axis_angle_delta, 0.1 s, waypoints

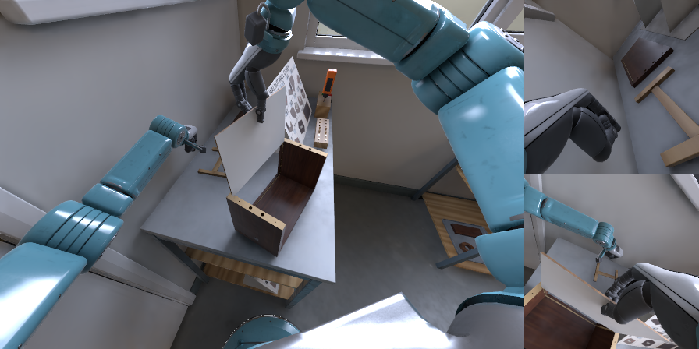R 516 -105 1092, -19 -15 -97, 80 55 -25, 0, tips 13 36 124, 21 47 121, 6 49 120. L 754 92 857, 24 15 -96, -94 29 -18, 0, tips 21 -44 80, 18 -47 124, 6 -44 74. Base. Head -16 48. Camera 172 -22 1293, 64 -18 -74, -27 -96 0

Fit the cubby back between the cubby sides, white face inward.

right position: -0.7 -0.6 -0.4; rotation: 0.67 -0.74 0.02 2.4; thumb: 0.4 2.7 -1.1; index: -0.2 -1.7 -1.0; middle: -0.1 -0.9 -0.5
left position: 0.0 0.0 0.0; thumb: 0.0 -0.1 0.1; index: -0.1 -0.1 0.1; middle: 0.0 0.0 0.0
base: 0.0 0.0 0.0
head: -0.1 0.0
